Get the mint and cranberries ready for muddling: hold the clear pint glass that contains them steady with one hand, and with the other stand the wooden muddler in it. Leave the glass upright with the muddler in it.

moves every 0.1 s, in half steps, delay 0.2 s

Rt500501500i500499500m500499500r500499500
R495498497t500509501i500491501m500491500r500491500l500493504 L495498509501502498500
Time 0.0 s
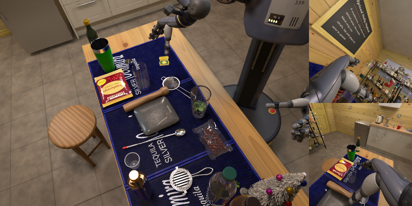C555 R488644421460588477450500586096t515488623i521606624m504606625r487607622l472604602e486579475 L573638328402496483483543589096t515512623i521394624m504394625r487393622l472396602e671695396

R485496494t500511501i500487501m500488500r500488500l500491505e505492503 L488496521503506495500
R474494488501502498500t500515501i500486501m500488500r500488500l501491504e510482503 L481494531506514489500
R467492482502502496500t500513500i500488500m500488500r500488500l501490504e514474499 L477492538508520486500
R458490477503504495500t500502500i500499500m500499500r500493500l500495502e517466493 L472492542510524482500
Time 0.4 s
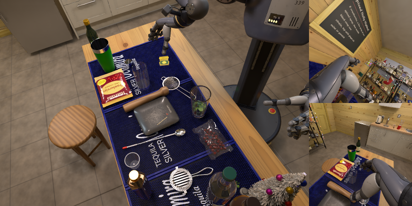C555 R486644420460589477450500586083t515497624i521595625m504597625r487597622l472597606e486578475 L571637331401498486487542590096t515512623i521394624m504394625r487393622l472396602e672694394

R449486472503504495500t500510500i500495500m500497500r500493500l500494502e523458487 L470492547512528479500
R445486472503504495500t500503500i500497500m500496500r500497500e527452480 L468492551512528479500
R443486471503504495500t500504500i500496500m500495500e525460475 L467492552512528479500
R439484469503504495500m500495500r500499500l500499500e512480474 L466490554512530479500
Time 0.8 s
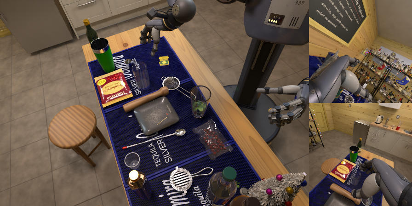C555 R476642415463591480452500588066t515508625i521587626m504591625r488587622l472589609e490571474 L565636341401512505510535593096t515512623i521394624m504394625r487393622l472396602e678687380

R439486469503504495500t500510500i500496500m500498500e502496476 L465490556512530477500
R441488470503504495500t500499500i500501500m500499500 L463490555512528477500
R443488471500504496500t500498500i500501500m500499500 L463492555512528479500
R448486474500502496500i500502500 L464492553511528481500
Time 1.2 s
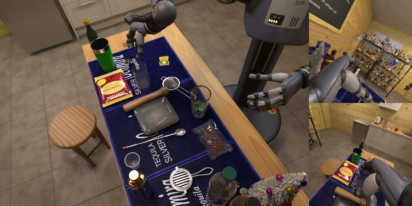C555 R463639409466593483455500589055t515513625i521583626m504585625r488585622l473587609e493566468 L558635354408527528534523591096t515512623i521394624m504394625r487393622l472396602e677677364

R453488477502502496500 L466490550511528481500
R460490481502504496500 L470492543511524481500
R467492482e493510480 L476494535509522484500
R474494486501502498500e490514485 L481494531507516488500
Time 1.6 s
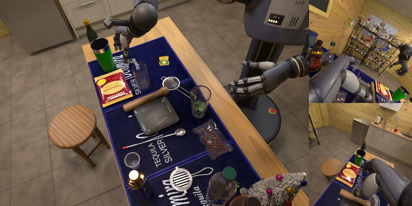C555 R452636404469594485457500590060t515509625i521585626m504584625r488585622l473587609e492567462 L551633367420536548554509583096t515512623i521394624m504394625r487393622l472396602e668668353

R480494491 L483494527505510491500
R487496495 L488498518502506496500
hold
hold
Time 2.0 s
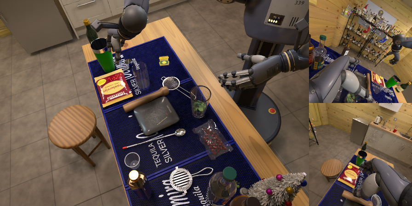C555 R447635401471595486459500591060t515509625i521585626m504584625r488585622l473587609e491569459 L547633373429540558563500577096t515512623i521394624m504394625r487393622l472396602e661662349

L503498499500500500500
hold
L500500500
R500506500 L500506500
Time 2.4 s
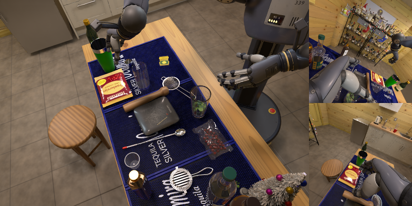C555 R446635401470594486459500591060t515509625i521585626m504584625r488585622l473587609e491569458 L547633374430540558564500577096t515512623i521394624m504394625r487393622l472396602e660662349

R500514500e500516500 L500514500e501510498
R502524501e500528500 L500524500e499522497
R500532500e502536501 L500532500e497534496
R500540500e500540500 L500540500e498540499
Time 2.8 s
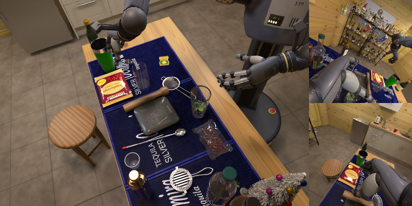C555 R446637401470594486459500591060t515509625i521585626m504584625r488585622l473587609e491570458 L547635374430540558564500577096t515512623i521394624m504394625r487393622l472396602e660663349

R500548500e498544499 L500548500e501546503
R500552500e497544496 L500552500e504548505
R500546500e499542497 L500546500e502544501
R502544501e500542500 L500544500e500542500
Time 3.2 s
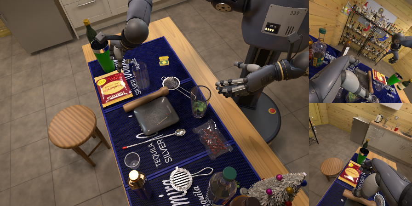C555 R446647401470594486459500591060t515509625i521585626m504584625r488585622l473587609e491579458 L546644374430540558564500577096t515512623i521394624m504394625r487393622l472396602e660672349

R502542501e500542500 L500542500e500542500
R500542500e498542499 L502542501e500542500
R500538500e500542500 L502540501e500540500
R500540500e500542500 L501542498e500542500
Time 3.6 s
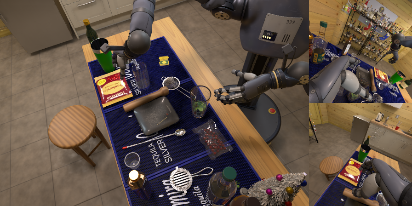C555 R446657401470594486459500591060t515509625i521585626m504584625r488585622l473587609e491588458 L546654374429540558564500577096t515512623i521394624m504394625r487393622l472396602e661681349

R500542500e500542500 L500542500e500542500
R500540500e500542500 L500540500e498540499
R500540500e500542500 L500540500e498542499
R502542501e500542500 L500542500e499544502
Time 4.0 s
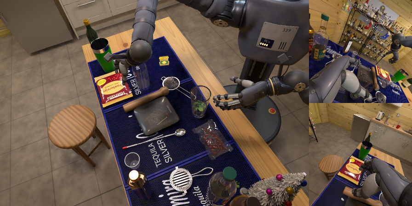C555 R446666401470594486459500591060t515509625i521585626m504584625r488585622l473587609e491597458 L546664374429540558564500577096t515512623i521394624m504394625r487393622l472396602e661690349

R502540501e500540500 L500540500e500542500
R500540500e500540500 L500540500e500540500
R500538500e500540500 L500538500e498538499
R500538500e500540500 L500538500e498538499
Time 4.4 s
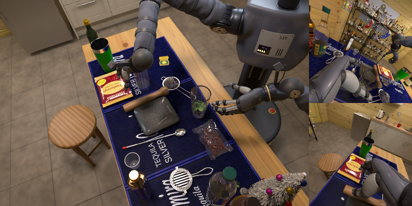C555 R446675401470594486459500591060t515509625i521585626m504584625r488585622l473587609e491606458 L546672374429540558564500577096t515512623i521394624m504394625r487393622l472396602e661700349

R500540500e500542500 L502540501e500540500
R500542500e500542500 L502542501e500542500
R500540500e500542500 L500542500e498542499
R500540500e500542500 L500542500e498542499
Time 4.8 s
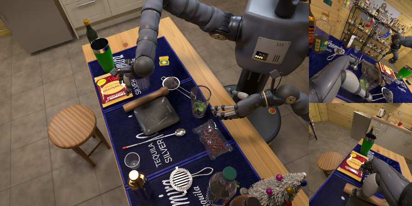C555 R446684401470594486459500591060t515509625i521585626m504584625r488585622l473587609e491615458 L546681374430540558564500577096t515512623i521394624m504394625r487393622l472396602e661708349

R500542500e500542500 L500542500e500542500
R502540501e500540500 L500538500e498540499
R502530501e502538501 L500530500e496534495
R500520500e502530501 L500520500e496524495
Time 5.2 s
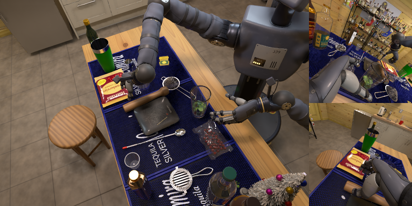C555 R446693401470594486459500591060t515509625i521585626m504584625r488585622l473587609e491624458 L546691374429540558564500577096t515512623i521394624m504394625r487393622l472396602e661718349

R500510500e500516500 L502510501e496512498
Le500504500
hold
hold
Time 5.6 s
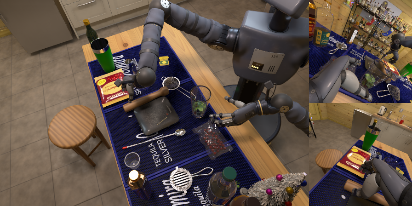C555 R446697401470594486459500591060t515509625i521585626m504584625r488585622l473587609e491631458 L546694374429540558564500577096t515512623i521394624m504394625r487393622l472396602e660723348

hold
R494514494 L486510504
R491526488 L471518507
R487542486 L456522517499500497500
R490550490503498499500 L452520526
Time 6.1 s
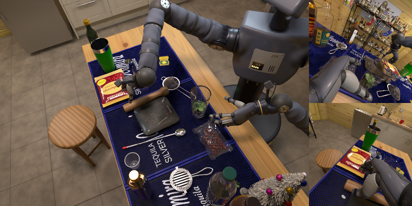C555 R446698400470594486459500591060t515509625i521585626m504584625r488585622l473587609e491631458 L546695374429540558564500577096t515512623i521394624m504394625r487393622l472396602e659724349

R494552494 L452512533
R497548496500500500500 L457508533
R498540499 L463506530
R500534500 L469504524
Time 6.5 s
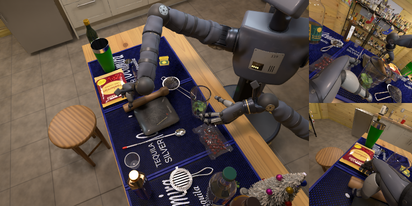C555 R444708398471595487458499591060t515509625i521585626m504584625r488585622l473587609e489634453 L536699379430541558564500577096t515512623i521394624m504394625r487393622l472396602e649726352

R502526501 L476502519
R500520500 L482502515
R500510500
hold
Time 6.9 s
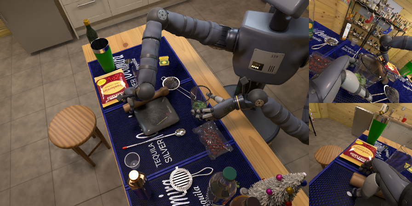C555 R444715398471595487458500591060t515509625i521585626m504584625r488585622l473587609e488637451 L529700385430541558564500577096t515512623i521394624m504394625r487393622l472396602e641727355

L500500500
hold
R500502500t500504500i500497500m500496500r500496500l500496500 Lt500496501i500504501m500504500r500504500l500503502
Rt500505500i500496500m500495500r500495500 Lm500505500r500505500
Ri500496500m500495500l500496500 Li500506501m500505500r500505500l500503502
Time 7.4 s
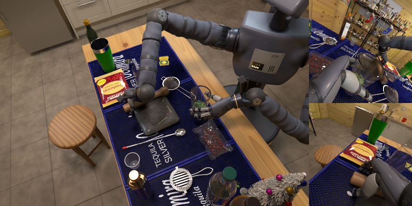C555 R444716398471595487458499591060t515509625i521585626m504584625r488585621l473587609e488637450 L528700386430541558564500577096t515512623i521394624m504394625r487393622l472396602e640727355

Rt500504500i500495500m500495500r500495500l500496500 Lt500493500i500506500m500505500r500505500l500504502
R501502498t500504500i500495500m500495500r500495500l500496500 Lt500494500i500505500m500505500r500505500
Rt500504500i500495500m500495500l500496500 Lt500495500i500504500m500505500r500505500l500503501
Rt500504500i500494500m500495500r499495500l500496500 Lt500495500i500505500m500505500r500505500l500501501
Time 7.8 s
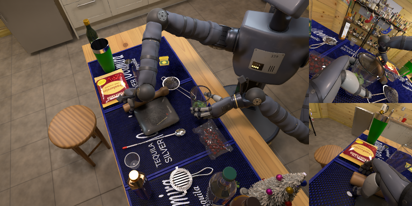C555 R444716398471595488458499591049t515514625i521579626m504578625r488583621l473581609e488637450 L528700386430541558564500577088t515505624i521403626m504401625r488400622l472401605e640727355

Rt500504500i500494500m500495500l500496500 Lt500494500i500505500m500505500r500505500
Rt500504500i500494500m500495500r499495500l500496500 Lt500494500i500504500m500505500r500505500l501506503
Rt500505500i500494500m500495500r500495500l500496500 Lt500494500i500505500m500505500r500505500l500501500
Rt500500499i500499500m500495500r500500501l500496500 Lt500494500i500499500m500505500r500505500l500502501
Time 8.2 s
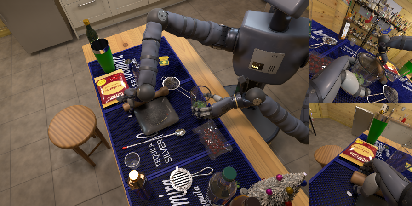C555 R444716398471595488458499591038t515518625i521572626m504571625r488581621l473576609e488637450 L528700386430541558564500577076t515498624i521408625m504407625r488407622l472402606e640727355

Rm500494500r500501500l500496500 Lt500499500i500499500m500505500r500505500l500503501
Rt500512498i500493498m500498499r500499500l500492500 Lt500495500i500503500m500501500r500505500l500508502
Rt502525495i500487497m500496498r500497500 Lt500482500i500510501m500504500r500502500
Rt503533491i499483495m500494497r500496500 Lt501470497i500516500m500506499r500503500l500504501
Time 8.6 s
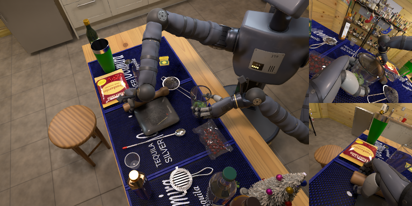C555 R444716398471595487458499591036t515517624i521570626m504567626r488580622l472571609e488637450 L528700386430541558564500577072t515496624i521408625m504411625r488412622l472407608e640727355

Ri499483495m500493497r500495500 Lt502466496i500516500m500508499r500504500
R501498498i499481495m500492497l501497499 Li500517499m500509499l500501500
R501482498i500480494m500492497r500495499l501496499
R503460495497500501500t502527491r500494499
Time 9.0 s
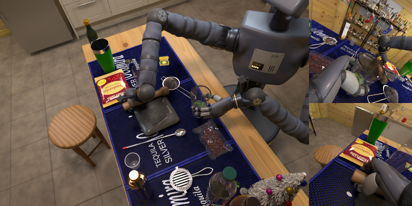C555 R444716398471595487458499591028t516525624i521569625m504566625r488579622l472567610e488637450 L528700386430541558564500577068t515493625i521410626m504411625r487412622l472413609e640727355

R511440483493492501500i499480494m501492497l500498500
R520430472488484498500t499507499i499492498m500495500r500497500
R526430462481478497500i499491498l500499500
R530436457477474496500t500507498i500491497m500497500r500498500l501498500e503490540
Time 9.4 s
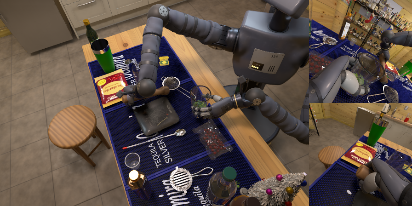C555 R445707395471594482454503589000t517544618i520554622m504558622r488573621l473564609e489634452 L527700386430541558564500577068t515494625i521411625m504411625r487412622l472414609e640727355

R536440456477472496500t501511496i500490497m500496499r500498500e499496540
R537442457477472496500t501512496r500498500
R541440459477472496500r500498500l500497499
R544440460477472496500i500490496m500498500r500498500
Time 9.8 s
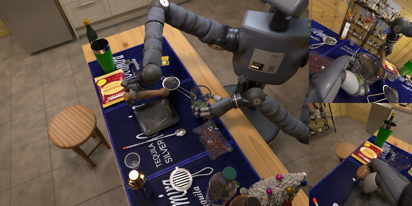C555 R452693385479590462438518577000t516542620i520553623m504553622r488571621l473564609e490631461 L527700386430541558564500577068t515494625i521411625m504411625r487412622l472414609e640727355

R546440461477472496500t501513495r500498500
R547442464478472495500r500498500
R548442467478472495500i499490496r500498500
R550442468475472495500m500499500r500498500
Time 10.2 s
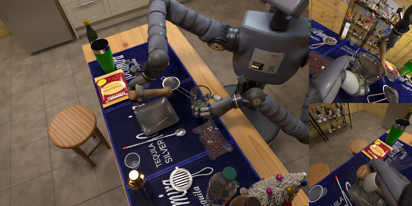C555 R462680376491582444424531558000t516542620i521552623m504551622r488568621l473564609e491630467 L527700386430541558564500577068t515494625i521411625m504411625r487412622l472414609e640727355

R552442472475472495500r500498500
R553444474477472496500i500489496r500498500
R555444475477472496500r500498500
R554446477477472496500r500498500
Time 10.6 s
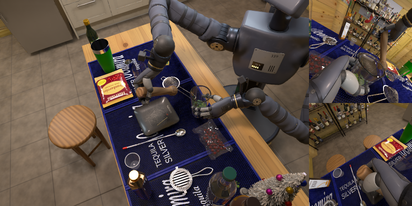C555 R474667368506570429416542534000t515542621i520552623m504551622r488566621l473564609e491632473 L527700386430541558564500577068t515494625i521411625m504411625r487412622l472414609e640727355

R554448481477472496500
R553450486478472495500e491522513
R554450489478472495500t501514495m500499500r500498500
R555454491477472496500
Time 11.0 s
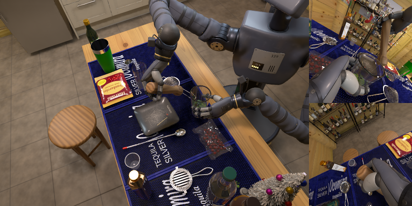C555 R486655363523557421412547508000t515542621i521552623m504550622r488564621l473564609e490634477 L527700386430541558564500577068t515494625i521411625m504411625r487412622l472414609e640727355

R554454493477472496500
R552456497477472496500
R552460501477472496500m500499500r500498500
R551462503477472496500
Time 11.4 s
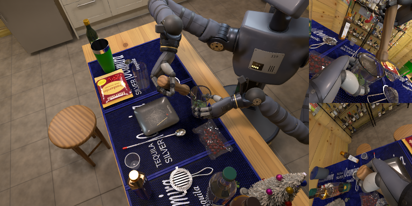C555 R498645361542542419415548481000t515542621i521552623m504550622r488562621l473564609e488638480 L527700386430541558564500577068t515494625i521411625m504411625r487412622l472414609e640727355

R550462505477472496500
R548466508477472496500
R543468512477472496500m501499499r500498500
R542472514477470496500
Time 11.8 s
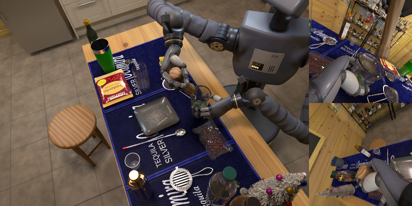C555 R510636362559527424422544455000t515542621i521552623m504550622r488560621l473564609e486643482 L527700386430541558564500577068t516494625i521411625m504411625r487412622l472414609e640727355

R541476518477470496500
R540478519478472495500
R538480523477472496500t501514496r500498500
R535482524477472496500
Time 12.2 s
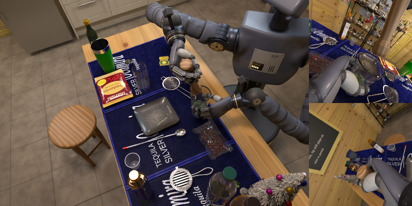C555 R520629365575513435435536433000t515542621i521552623m505550622r488558621l473564609e484650484 L527700386430541558564500577068t516494625i521411625m504411625r487412622l472414609e640727355

R531484526477472496500 Lt500468495i499517499r501505500
R528488529477472496500
R525492530477472496500t502515494i499490496r500498500l501497499
R521494532479472497500
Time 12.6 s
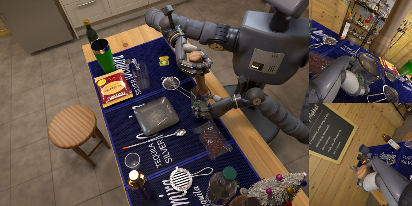C555 R528625371587500451452524416000t515541622i521552623m505550622r488556621l473564609e482657485 L527700386430541558564500577068t515494625i521411625m504411625r488412622l472414609e640727355

R518496533478472499500
R517498532476472498500
R511500529479476497500t501513495i499489496r500498500
R509502525483480498500
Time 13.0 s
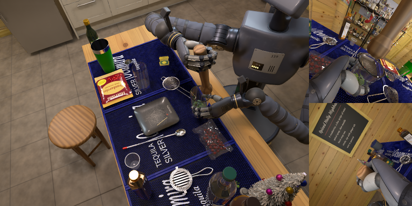C555 R533624379595492470471509405000t515542622i521552623m505550622r488555621l473562608e481664486 L527700386430541558564500577068t515493625i521411625m504411625r488412622l472414609e640727355

R509506516488484498500
R510506508491488500500
R505504503t502514495r500498499l499499500
hold
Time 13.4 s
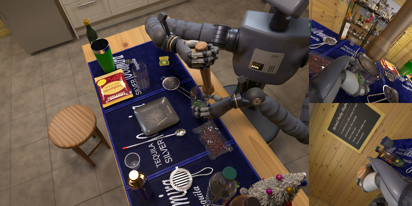C555 R535625384598487485485498401000t515541622i519552624m505550622r488553621l474561608e481668487 L527700386430541558564500577068t515493625i521411625m504411625r488412622l472414609e640727355

hold
hold
R487498507
R472498514
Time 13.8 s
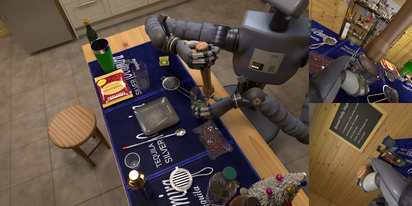C555 R535625384598487486486497401000t515541622i519552624m505550622r488551620l473561608e480668486 L527700386430541558564500577068t515493625i521411625m504411625r488412622l472414609e640727355

R463512518501500503500
R463530518
R475548512
R491560504499498502500
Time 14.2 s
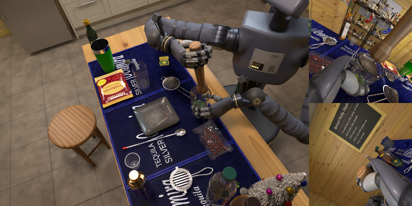C555 R529627387598488486486497401000t515541622i519552624m505550622r488551620l473561608e481671489 L527700386430541558564500577068t515493625i521411625m504411625r488412622l472414609e640727355

R500564500
R500558500
R500552500
R500546500
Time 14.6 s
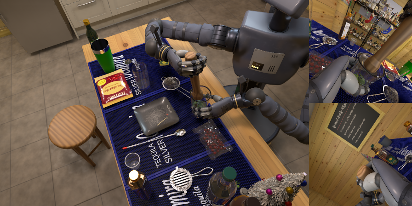C555 R527640388598488487487497401000t515541622i519552624m505550622r488551620l473561608e482677493 L527700386430541558564500577068t515493625i521411625m504411625r488412622l472414609e640727355

R503538499502500501500
R503532499
R501526498
R500518500
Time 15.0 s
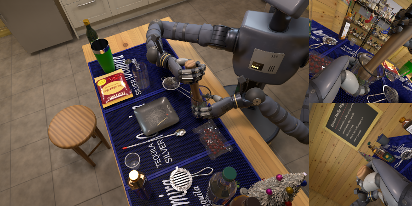C555 R527649389598489487487498401000t515541622i519552624m505550622r488551620l473561608e483681495 L527700386430541558564500577068t515493625i521411625m504411625r488412622l472414609e640727355

R500510500
hold
hold
hold
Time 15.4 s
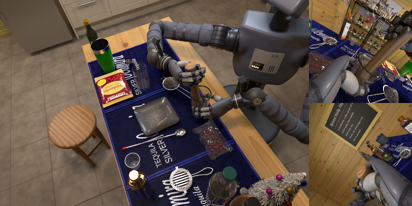C555 R527652389599489487487497401000t515541622i519552624m505550622r488551620l473561608e484682496 L528700386430541558564500577068t515493624i521411625m504411625r488412622l472414609e640727355

Rt501510497i501491497l499499500
Rt500503499i500497499
Rt500499500i499501500m500501500r500501500l500501500
Rt500499500i499502500m500503500r500503500l500502500
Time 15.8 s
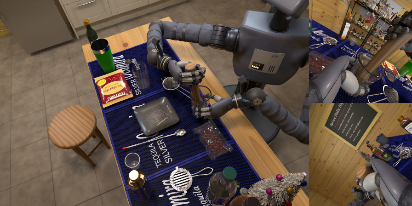C555 R527652388599489487487497401000t515541622i521552624m505550622r488551620l472561608e484682496 L528700386430541558564500577068t515493624i521411625m504411625r488412622l472414609e640727355

Rt500498500i499503500m500504501r500504500l500503500
Rt500497500i500504500m500505501r500505500l500505500
Rt499484501i500513500m500515502r500516501l500512501
Rt500476502i501522501m500521502r500520502l499520501
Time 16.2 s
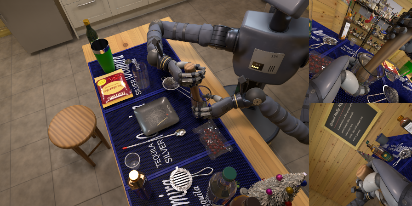C555 R527653388599489487487498401001t515538622i519555624m505552622r488554620l472564608e484682496 L528700386430541558564500577068t515493624i521411625m504411625r488412622l472414609e640727355

Rt500470502i501527502m500530502r500525502l500521501
Rt500472501i501530501m499530501r500527501l499525496
Rt500479500i501520500m499522501r500520501l500516495
Ri501513500m499514500r500516499
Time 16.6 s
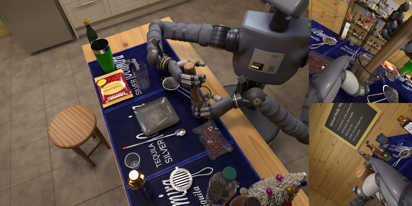C555 R527653388599489487487498401063t515507625i520585626m505584625r488583622l472590609e484682496 L528700386430541558564500577068t515493624i521411625m504411625r488412622l472414609e640727355

Ri501505500
Rl501499501
hold
R498500499l501499501
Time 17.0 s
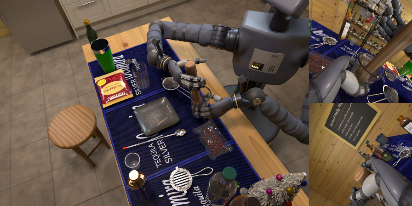C555 R527652388599489487487498401088t515495624i521598626m504598625r488598622l472599605e484682496 L528700386430541558564500577068t515493624i521411625m504411625r488412622l472414609e640727355

R497500501l500501500
R495500502
R492498502
R483496502
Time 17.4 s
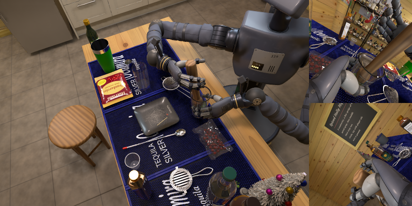C555 R526653389599489487487498401088t515495624i521598626m504598625r488599621l473598605e484682496 L528700386430541558564500577068t515493624i521411625m504411625r488412622l472414609e640727355

R471496503 Lt501468495m501509499r499504500
R449492506
R427488508
R417482509
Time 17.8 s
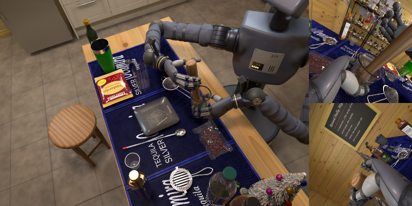C555 R521652389599489487487498401088t515495624i521598626m504598625r488599621l472599605e484682496 L528700386430541558564500577068t515493624i521411625m504411625r487412622l472414609e640727355

R417476509
R426474510
R441476509
R456480506
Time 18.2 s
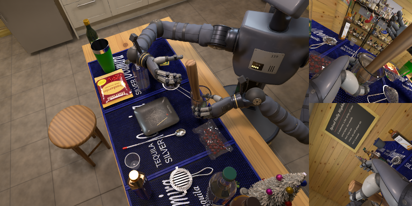C555 R504647392599489487486498401088t515495624i521598626m504598625r488599621l472599605e483681495 L528700386430541558564500577068t515493624i521411625m504411625r487412622l472414609e640727355

R470484502
R484492500
hold
hold
